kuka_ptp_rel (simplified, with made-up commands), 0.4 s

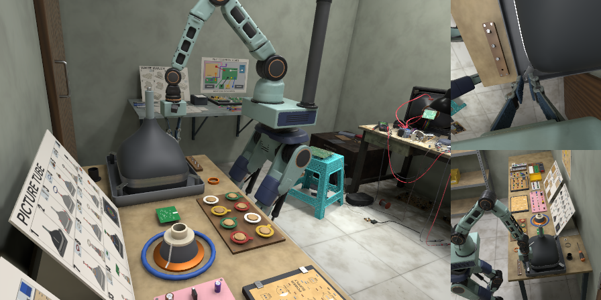R joints 10 39 -3 119 5 22 -109, 433 -93 74, -1 0 -100, 100 3 -1, 15. Torso joints 361. Base. Camera 783 1049 480, -44 -83 -34, -89 45 6

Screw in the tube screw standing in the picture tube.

PTP_REL {A1 3.55, A2 0.14, A3 4.65, A4 0.04, A5 -8.97, A6 -0.23, A7 -15.98}
GRIP(6.6)
